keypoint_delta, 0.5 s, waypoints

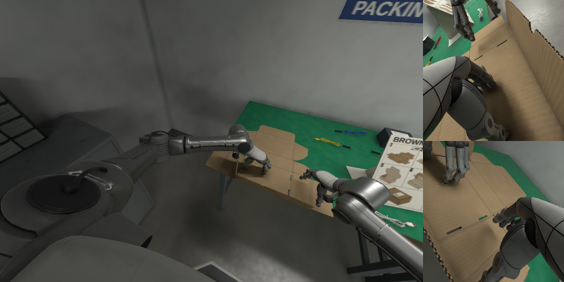R 424 615 320, 0 100 4, -3 -4 100, 104, tips 9 -10 133, 25 112 135, 6 113 135, -11 113 131. L 218 653 449, 1 100 1, -97 1 26, 74, tips 11 -6 134, 24 -95 135, 6 -96 135, -11 -97 132. Base. Head 27 45. Camera 1470, 0 70 71, 100 0 0

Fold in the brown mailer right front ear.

R502510402463511535565483513t500501500i500500500m499500500r500500500 L499511500493499498502500496t500500500i501499500m501499501r500500500 B500500500
